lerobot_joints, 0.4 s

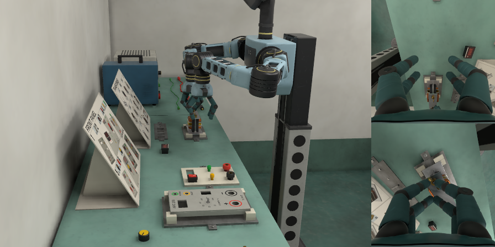R joints 81 25 -87 113 82 -92 -65, 373 -26 112, 0 -1 -100, -88 47 0, 6, tips 18 -12 131, 19 10 130, -19 6 127, -19 -6 128. L joints 78 70 -74 132 -90 96 60, 363 235 161, 0 0 -100, 100 -1 0, 55, tips 19 36 131, 19 -35 131, -19 -35 131, -19 36 131. Torso joints 727. Base. Camera 581 1778 635, -9 -95 -31, -100 10 1
{"right_j1.pos": 81.1, "right_j2.pos": 25.1, "right_j3.pos": -87.3, "right_j4.pos": 112.6, "right_j5.pos": 82.0, "right_j6.pos": -92.4, "right_j7.pos": -65.0, "right_grip.pos": 6, "right_thumb_x.pos": 18.4, "right_thumb_y.pos": -12.3, "right_thumb_z.pos": 131.0, "right_index_x.pos": 18.6, "right_index_y.pos": 10.1, "right_index_z.pos": 129.9, "right_middle_x.pos": -18.6, "right_middle_y.pos": 6.2, "right_middle_z.pos": 127.4, "right_ring_x.pos": -18.6, "right_ring_y.pos": -5.5, "right_ring_z.pos": 127.6, "left_j1.pos": 78.3, "left_j2.pos": 70.3, "left_j3.pos": -74.0, "left_j4.pos": 131.7, "left_j5.pos": -90.0, "left_j6.pos": 96.2, "left_j7.pos": 60.4, "left_grip.pos": 49, "left_thumb_x.pos": 18.6, "left_thumb_y.pos": 36.0, "left_thumb_z.pos": 130.5, "left_index_x.pos": 18.6, "left_index_y.pos": -35.4, "left_index_z.pos": 130.9, "left_middle_x.pos": -18.6, "left_middle_y.pos": -35.3, "left_middle_z.pos": 130.7, "left_ring_x.pos": -18.6, "left_ring_y.pos": 35.8, "left_ring_z.pos": 131.0, "t1.pos": 727.2, "forward.pos": 0.0, "left.pos": 0.0, "turn_left.pos": 0.0}

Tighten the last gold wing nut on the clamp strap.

{"right_j1.pos": 80.4, "right_j2.pos": 25.2, "right_j3.pos": -86.8, "right_j4.pos": 112.5, "right_j5.pos": 81.1, "right_j6.pos": -92.6, "right_j7.pos": -53.4, "right_grip.pos": 16, "right_thumb_x.pos": 18.4, "right_thumb_y.pos": -12.6, "right_thumb_z.pos": 131.3, "right_index_x.pos": 18.6, "right_index_y.pos": 21.7, "right_index_z.pos": 132.9, "right_middle_x.pos": -18.6, "right_middle_y.pos": -2.7, "right_middle_z.pos": 123.2, "right_ring_x.pos": -18.6, "right_ring_y.pos": 3.3, "right_ring_z.pos": 123.2, "left_j1.pos": 78.2, "left_j2.pos": 70.4, "left_j3.pos": -74.0, "left_j4.pos": 131.6, "left_j5.pos": -90.0, "left_j6.pos": 96.1, "left_j7.pos": 60.3, "left_grip.pos": 50, "left_thumb_x.pos": 18.6, "left_thumb_y.pos": 36.2, "left_thumb_z.pos": 130.5, "left_index_x.pos": 18.6, "left_index_y.pos": -35.8, "left_index_z.pos": 131.0, "left_middle_x.pos": -18.6, "left_middle_y.pos": -35.6, "left_middle_z.pos": 130.7, "left_ring_x.pos": -18.6, "left_ring_y.pos": 36.4, "left_ring_z.pos": 131.0, "t1.pos": 727.1, "forward.pos": 0.0, "left.pos": 0.0, "turn_left.pos": 0.0}
